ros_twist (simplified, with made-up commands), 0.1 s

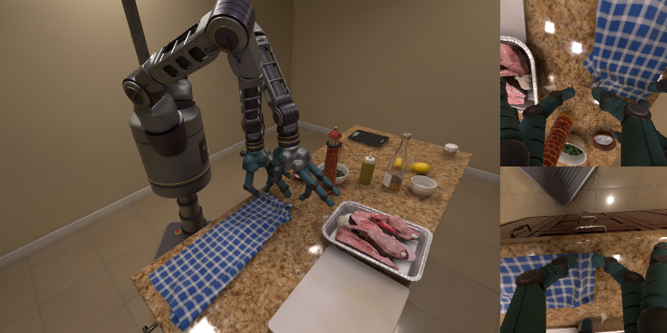R 469 -214 939, 9 -6 -99, 74 67 3, 33, tips 0 -31 230, 37 157 213, 0 30 234, -37 162 208. L 609 -345 1016, 12 -11 -99, -83 53 -16, 38, tips 0 34 232, 37 -164 206, 0 -32 235, -37 -164 207. Camera 466 -1155 1679, -4 84 -53, 100 1 -6

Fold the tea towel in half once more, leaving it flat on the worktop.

right_twist: {linear: {x: 0.002, y: 0.000, z: 0.045}, angular: {x: 0.00, y: 0.00, z: 0.00}}
right_gripper: {position: 0.025}
right_thumb: {thumb_x: 0.000, thumb_y: 0.000, thumb_z: 0.000}
right_index: {index_x: 0.000, index_y: -0.048, index_z: 0.027}
right_middle: {middle_x: 0.000, middle_y: -0.001, middle_z: 0.010}
right_ring: {ring_x: 0.000, ring_y: -0.020, ring_z: 0.019}
left_twist: {linear: {x: 0.002, y: -0.009, z: 0.044}, angular: {x: 0.06, y: 0.06, z: 0.00}}
left_gripper: {position: 0.038}
left_thumb: {thumb_x: 0.000, thumb_y: 0.000, thumb_z: 0.000}
left_index: {index_x: 0.000, index_y: 0.000, index_z: 0.000}
left_middle: {middle_x: 0.000, middle_y: 0.000, middle_z: 0.000}
left_ring: {ring_x: 0.000, ring_y: 0.000, ring_z: 0.000}
